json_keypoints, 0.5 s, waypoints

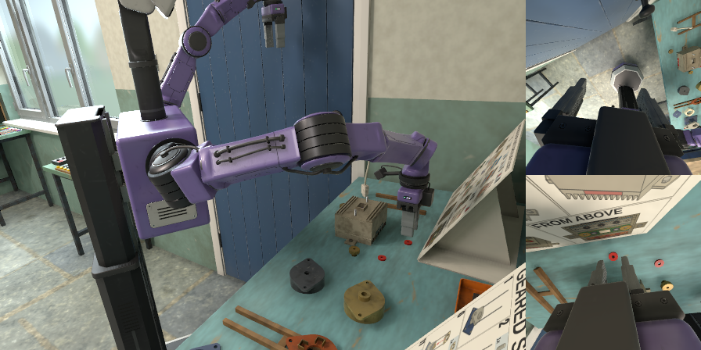R 612 -299 47, 0 0 -100, -82 -57 0, 30. L 509 300 503, 0 0 -100, 0 -100 0, 94. Base. Camera 25 -925 543, 29 88 -37, 94 -34 -8
{"right": {"points": [611.7, -298.9, 167.5, 632.4, -284.4, 47.6, 591.5, -312.7, 47.4]}, "left": {"points": [508.7, 299.5, 623.0, 508.8, 242.6, 503.0, 508.9, 356.6, 503.0]}, "base": [0.0, 0.0, 0.000]}

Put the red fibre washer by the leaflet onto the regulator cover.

{"right": {"points": [611.6, -298.3, 132.3, 632.6, -283.8, 12.4, 591.7, -312.2, 12.2]}, "left": {"points": [508.3, 299.8, 623.1, 508.5, 242.9, 503.0, 508.5, 356.9, 503.1]}}
